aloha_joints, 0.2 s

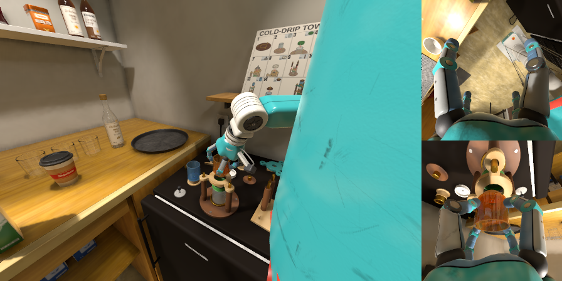R joints -15 62 -14 135 26 -81 26, 304 -434 178, 40 -22 -89, 89 32 32, 56, tips 0 -34 123, 35 0 123, 0 35 123, -35 0 123. L joints 91 38 -65 86 -84 99 -23, 478 103 428, 0 0 -100, 0 -100 0, 126, tips 0 73 123, 73 0 123, 0 -73 123, -73 0 123. Torso joints 667. Base. Head -58 25. Camera 125 -78 445, 48 -77 -42, -85 -53 0
[1.580, 0.663, -1.143, 1.505, -1.465, 1.727, -0.394, 1.00, 0.000, 0.073, 0.123, 0.073, 0.000, 0.123, 0.000, -0.073, 0.123, -0.073, 0.000, 0.123, -0.259, 1.089, -0.237, 2.359, 0.450, -1.416, 0.455, 0.44, 0.000, -0.034, 0.123, 0.035, 0.000, 0.123, 0.000, 0.035, 0.123, -0.035, 0.000, 0.123, 0.667, 0.000, 0.000, 0.000, -1.010, 0.436]

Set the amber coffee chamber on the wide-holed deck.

[1.580, 0.663, -1.143, 1.505, -1.465, 1.727, -0.394, 1.00, 0.000, 0.073, 0.123, 0.073, 0.000, 0.123, 0.000, -0.073, 0.123, -0.073, 0.000, 0.123, -0.250, 1.088, -0.236, 2.350, 0.469, -1.414, 0.450, 0.32, 0.000, -0.025, 0.121, 0.023, -0.003, 0.120, 0.000, 0.023, 0.120, -0.023, -0.003, 0.120, 0.667, 0.000, 0.000, 0.000, -1.009, 0.436]
